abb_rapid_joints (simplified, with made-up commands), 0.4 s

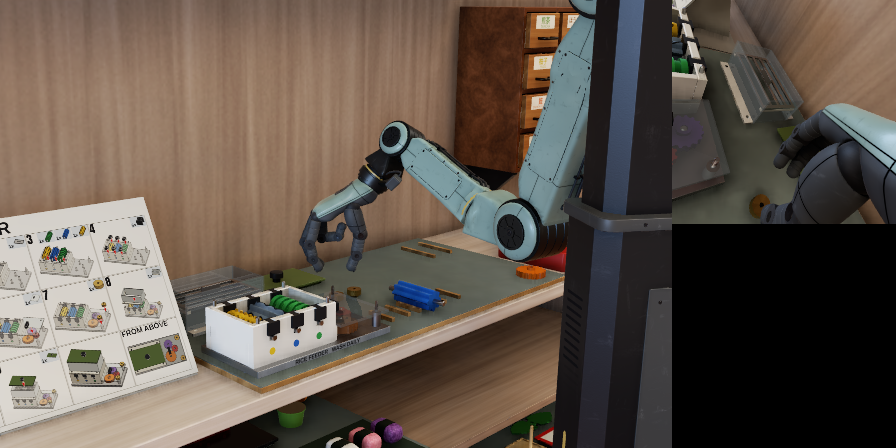R joints -25 13 100 27 -87 -43, 510 316 94, -2 0 -100, 29 96 0, 43, tips 19 25 149, 31 87 150, 8 87 150, -13 48 79. Torso joints 701. Base. Camera -1117 628 579, 95 -18 -24, -19 -98 1
MoveAbsJ [-24.7,12.9,99.6,27.3,-86.9,-43.3], v10, fine, tool0;
g_MoveTo 43.0;
Set_thumb [19.5,25.3,148.7];
Set_index [30.5,87.3,150.0];
Set_middle [8.0,87.5,150.0];
Set_ring [-13.4,48.0,79.3];
Set_torso [701.1];
Set_base [0.0,0.0,0.0];

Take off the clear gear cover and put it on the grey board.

MoveAbsJ [-33.6,4.9,113.3,15.0,-84.3,-21.7], v200, fine, tool0;
g_MoveTo 54.0;
Set_thumb [19.5,19.9,148.7];
Set_index [30.5,92.7,149.9];
Set_middle [7.9,92.9,149.9];
Set_ring [-13.4,48.0,79.4];
